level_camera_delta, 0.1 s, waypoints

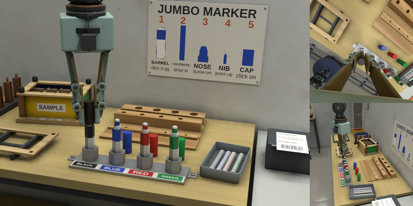R -153 376 984, 0 100 0, 97 0 23, 24. Camera 508, 1 33 94, 100 -2 0

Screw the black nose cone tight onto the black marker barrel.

R499503501500540500476
